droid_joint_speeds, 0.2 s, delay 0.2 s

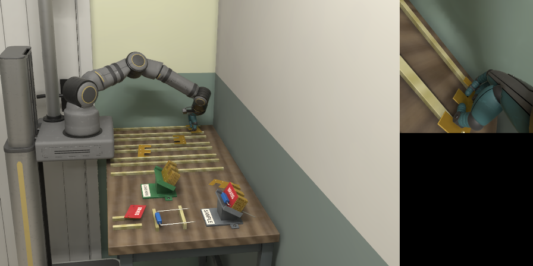R joints -39 70 -42 67 -95 -72 62, 536 238 858, 2 0 -100, -9 100 -1, 10, tips 14 23 91, 15 53 92, 6 36 59. Torso joints 592. Base. Camera 157 -1789 1626, 19 92 -36, 98 -19 3

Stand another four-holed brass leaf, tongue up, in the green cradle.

[-0.02, -0.07, -0.03, 0.02, -0.03, -0.04, 0.04, 1.00, 0.000, 0.000, 0.000, 0.000, 0.000, 0.000, 0.000, 0.000, -0.007, 0.000, 0.000, 0.000, 0.00]
